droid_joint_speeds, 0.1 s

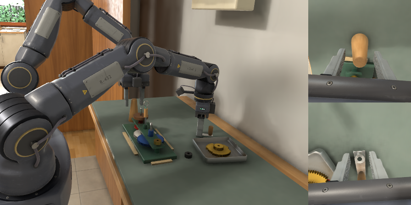R joints -27 77 -30 36 11 76 48, 651 -12 917, 0 0 -100, 56 83 0, 34. L joints -2 29 3 100 -27 56 -73, 466 204 974, 0 0 -100, 100 -7 0, 52. Torso joints 544. Base. Camera 106 -772 1330, 40 86 -32, 91 -40 5

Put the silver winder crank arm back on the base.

[0.00, 0.00, 0.00, 0.02, 0.00, -0.02, 0.00, 0.69, 0.04, 0.14, -0.05, 0.08, -0.07, -0.24, 0.05, 0.53, 0.000, 0.000, 0.000, 0.00]
